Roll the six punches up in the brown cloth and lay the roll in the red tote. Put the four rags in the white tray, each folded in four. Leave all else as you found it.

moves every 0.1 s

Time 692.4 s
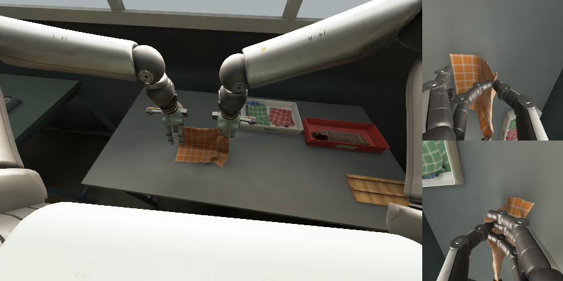C557 R518614342504597523486524404000t500492645i523499645m500510648r477496645e578507306 L469614349503597524514476596000t500508645i523423645m500492647r477422645e401516314 E505556

R504518519497500501500 L504518519497500500500e513511511
R504519520497500501500 L504519520497500500500
R503519520497500500500 L503519520497500501500
R503519519496500500500 L503518519497500501500
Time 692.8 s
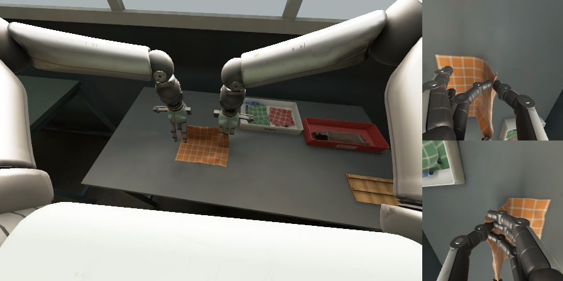C557 R519622351503598518485519403000t500492645i523499645m500510648r477496645e576514310 L470623358502598518514482597000t500508645i523423645m500492647r477422645e407521318 E505556

R503519519496500501500 L503518519496500500500
R504519519497500501500 L503518520496500500500
R503519520497500501500 L504519520496500500500
R504519520496500500500 L504519520497500501500
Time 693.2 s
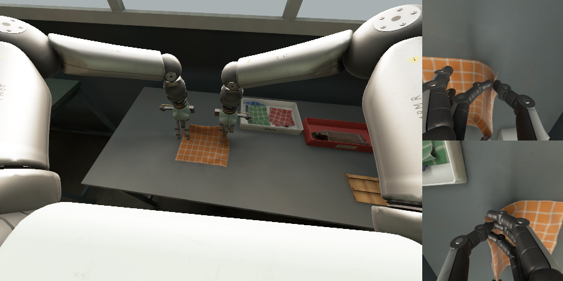C557 R521631359502599512485512402000t500493645i523499645m500510648r477496645e573522313 L471632367502599511514488598000t500508645i523423645m500492647r477422645e414527322 E505556

R504518520496500500500 L503518520497500501500
R503518520496500501500 L503518520496500500500
R503518521496500501500 L503517520495500500500
R504517520496500501500 L503516520496500501500
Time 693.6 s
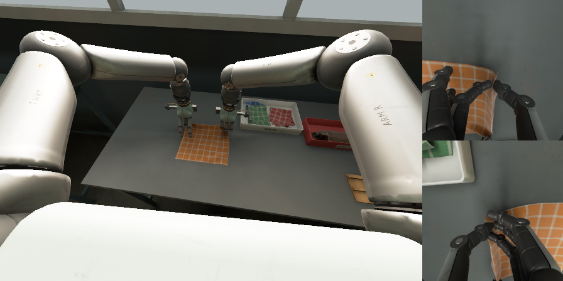C557 R522639368501600505485505401000t500493645i523499645m500510648r477496645e566530315 L473640376501600505514495599000t500508645i523423645m500492647r477422645e424533326 E505556

R504514518496500501500e481526504 L503514519496500501500
R503510515497500500500 L502510515497500501500
R502505508 L502504508
R501500501500500500500m500489496 L500500501500500500500
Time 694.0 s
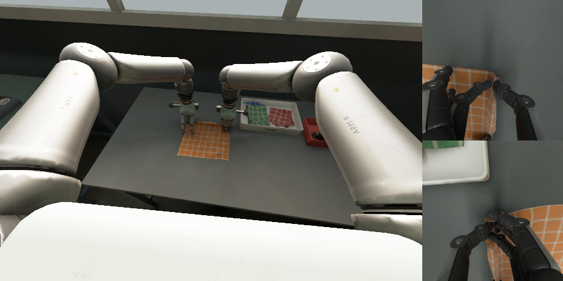C557 R523645375500600500485500401000t500493645i523499645m500510648r477496645e559539316 L474645382500600500515500599000t500508645i523423645m500492647r477422645e433538328 E505556

hold
R500499498
hold
hold
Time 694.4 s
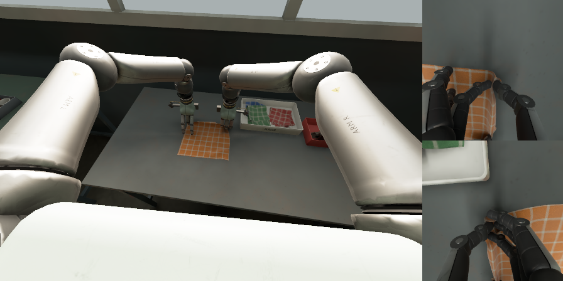C557 R523644375500600500485500401000t500493645i523499645m500510648r477496645e559539316 L474645382500600500515500599000t500508645i523423645m500492647r477422645e433538328 E505556

L500500499
R500499499
hold
R500499498
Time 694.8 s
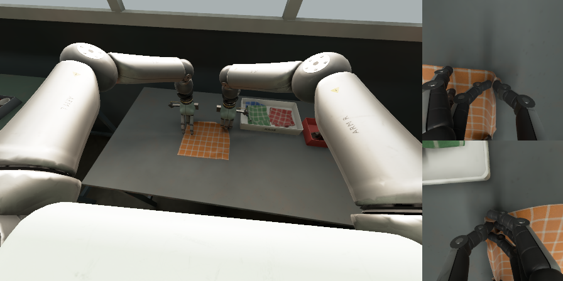C557 R523644375500600500485500401000t500493645i523499645m500510648r477496645e559539316 L473645382500600500515500599000t500508645i523423645m500492647r477422645e433538328 E505556

hold
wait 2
R501499499t500506496i500502500m500492496r500502500 L500499499t500491496i500497499m500513494r500498499
Rt500497499i500511502m500500498r500512502 L500498500t500501498i500488494m500502497r500489494
R501499500t500486500i500519502m500510499r500521502 Lt500512499i500483490m500490499r500482489
